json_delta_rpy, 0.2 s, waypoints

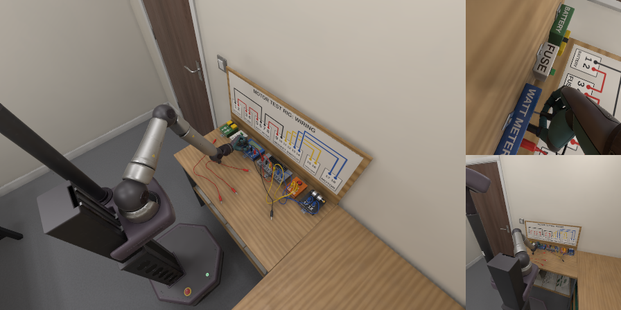R 698 88 876, 75 -57 -33, 61 79 3, 1, tips 17 35 106, 18 57 108, 6 45 63, -10 43 56, -22 41 51. Base. Camera 174 -523 1862, 33 50 -80, 78 -62 -7

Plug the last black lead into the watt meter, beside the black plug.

{"arm": {"position": {"x": -0.8, "y": -0.5, "z": 2.1}, "rotation": {"roll": -0.1, "pitch": 0.2, "yaw": 0.0}, "grip": 0.00, "thumb": {"thumb_x": 1.5, "thumb_y": 11.6, "thumb_z": -6.2}, "index": {"index_x": 3.0, "index_y": -13.0, "index_z": -7.0}, "middle": {"middle_x": 0.0, "middle_y": 0.0, "middle_z": -0.1}, "ring": {"ring_x": -0.2, "ring_y": -0.4, "ring_z": 0.5}, "little": {"little_x": 0.7, "little_y": 0.0, "little_z": 0.8}}}
